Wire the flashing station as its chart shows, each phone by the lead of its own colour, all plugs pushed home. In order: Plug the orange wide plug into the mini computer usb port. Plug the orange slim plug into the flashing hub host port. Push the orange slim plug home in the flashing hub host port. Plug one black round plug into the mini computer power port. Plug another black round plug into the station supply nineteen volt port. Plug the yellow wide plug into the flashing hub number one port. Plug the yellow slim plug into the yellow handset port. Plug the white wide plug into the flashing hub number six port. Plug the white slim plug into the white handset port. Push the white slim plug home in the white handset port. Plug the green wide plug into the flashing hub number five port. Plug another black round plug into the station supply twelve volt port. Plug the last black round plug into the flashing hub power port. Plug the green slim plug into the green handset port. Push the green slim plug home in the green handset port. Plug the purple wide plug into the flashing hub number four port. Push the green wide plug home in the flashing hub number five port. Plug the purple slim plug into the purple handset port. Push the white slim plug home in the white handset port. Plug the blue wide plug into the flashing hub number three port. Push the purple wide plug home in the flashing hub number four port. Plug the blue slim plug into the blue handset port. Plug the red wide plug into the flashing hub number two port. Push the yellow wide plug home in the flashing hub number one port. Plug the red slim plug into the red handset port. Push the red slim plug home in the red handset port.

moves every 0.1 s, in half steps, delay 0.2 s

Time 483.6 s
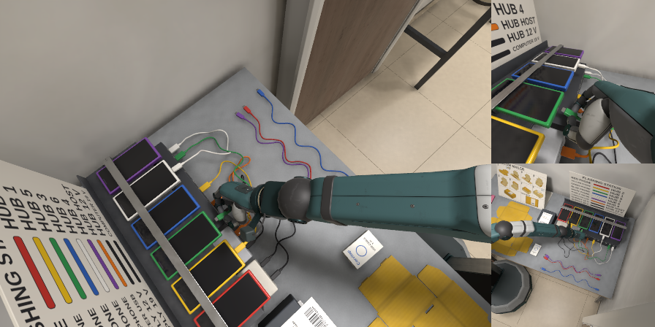C571 R477654263463581455442517580001t517536606i518558608m507545562e587558252

R494498494
R495498496500498500500
R495500496
Rt502510495i502491495m500500501
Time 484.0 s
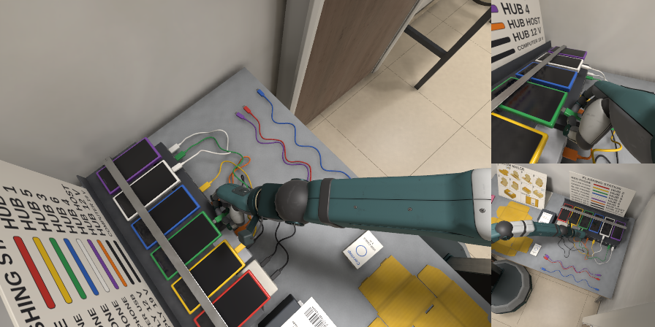C571 R476654262464582456440516578001t517536606i518558608m507545562e587560251

R498498496t502511494i502489494
Rt503513493i503487493
Rt503515492i503486492
Rt503517491i503484490
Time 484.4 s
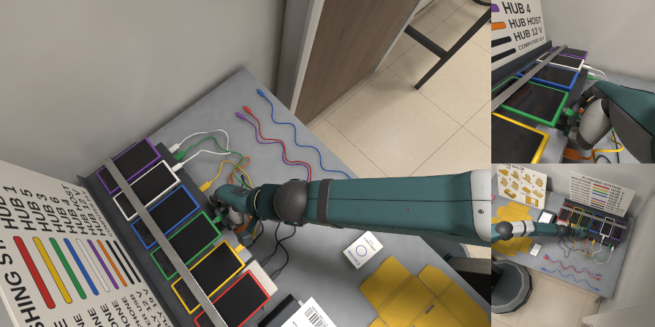C571 R476654262464582456440516578000t516536606i518558608m507545562e587560251

Rt504518489i504483489
hold
hold
R501498502500500500500
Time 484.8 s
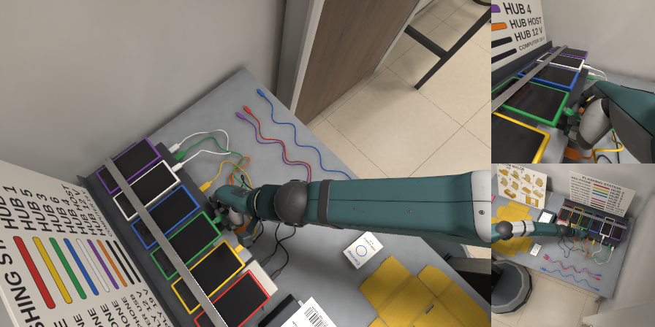C571 R476654261464582456440516578000t516537606i519558608m507545563e587560251

R503498505
R504498507
R506498506t503517490i504484491
Rt502513493i502488493m500500499
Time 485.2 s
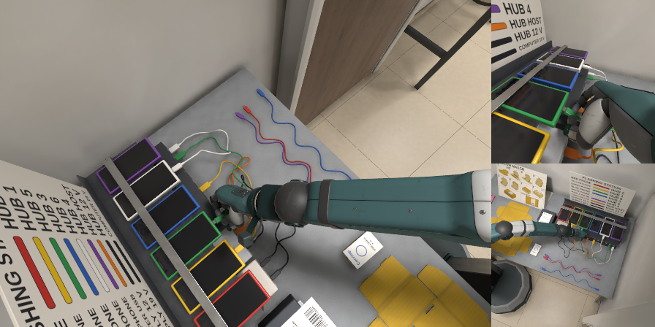C571 R476654261464582456440516578000t517536606i518557607m507545563e587560251

Rt501508496i501492496
Ri501492496
R500498500
R499498498
